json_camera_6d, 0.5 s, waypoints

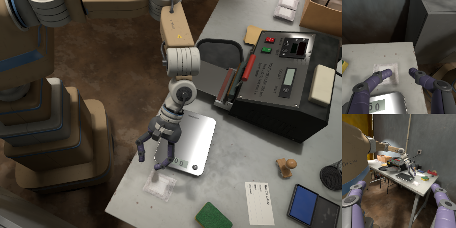R -615 27 518, 95 -20 23, 29 83 -48, 126, tips 0 -74 146, 0 74 147. L -59 140 705, -37 86 35, -89 -44 13, 32, tips 0 27 145, 0 -21 145. Camera 798, 4 -46 -89
{"right": {"position": [-0.615, 0.027, 0.518], "rotation": [0.094, -0.526, -0.845, 0.292, 0.826, -0.482], "gripper": 0.126, "thumb": [0.000, -0.074, 0.146], "index": [0.000, 0.074, 0.147]}, "left": {"position": [-0.059, 0.140, 0.705], "rotation": [-0.266, 0.262, -0.928, -0.889, -0.438, 0.131], "gripper": 0.032, "thumb": [0.000, 0.027, 0.145], "index": [0.000, -0.021, 0.145]}}

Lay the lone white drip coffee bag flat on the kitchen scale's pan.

{"right": {"position": [-0.615, 0.027, 0.518], "rotation": [0.092, -0.527, -0.845, 0.293, 0.825, -0.483], "gripper": 0.126, "thumb": [0.000, -0.074, 0.146], "index": [0.000, 0.074, 0.147]}, "left": {"position": [-0.064, 0.186, 0.742], "rotation": [-0.227, 0.335, -0.914, -0.903, -0.424, 0.069], "gripper": 0.040, "thumb": [0.000, 0.029, 0.146], "index": [0.000, -0.028, 0.147]}}
